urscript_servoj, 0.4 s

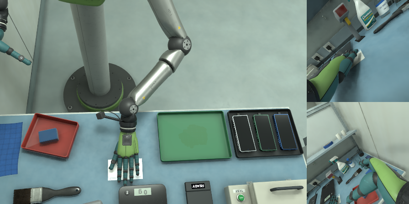R joints 38 26 -29 135 15 -91 111, 532 -88 1164, 54 71 -45, 77 -63 -7, 96, tips 15 -12 123, 21 106 124, 4 106 125, -13 107 122, -28 104 102. L joints 33 37 -49 85 3 -47 60, 662 259 812, 31 3 -95, -94 -11 -31, 29, tips 56 -104 74, 26 -141 100, 4 -156 99, -18 -145 97, -40 -123 85. Camera 908 292 1878, -44 5 -90, -10 99 10
servoj([0.6567, 0.4596, -0.5108, 2.3587, 0.2549, -1.5799, 1.9391]) # right
rq_move(0) # right
set_thumb([0.015, -0.012, 0.123]) # right
set_index([0.021, 0.106, 0.124]) # right
set_middle([0.004, 0.106, 0.125]) # right
set_ring([-0.013, 0.107, 0.122]) # right
set_little([-0.028, 0.104, 0.102]) # right
servoj([0.5792, 0.6441, -0.8552, 1.4764, 0.0527, -0.8244, 1.0439]) # left
rq_move(177) # left
set_thumb([0.056, -0.104, 0.074]) # left
set_index([0.026, -0.141, 0.100]) # left
set_middle([0.004, -0.156, 0.099]) # left
set_ring([-0.018, -0.145, 0.097]) # left
set_little([-0.040, -0.123, 0.085]) # left

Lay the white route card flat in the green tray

servoj([0.5757, 0.6551, -0.8569, 1.5007, 0.0808, -0.8494, 1.0323]) # left
rq_move(184) # left
set_index([0.027, -0.144, 0.096]) # left
set_middle([0.004, -0.153, 0.102]) # left
set_ring([-0.018, -0.145, 0.098]) # left
set_little([-0.040, -0.122, 0.086]) # left
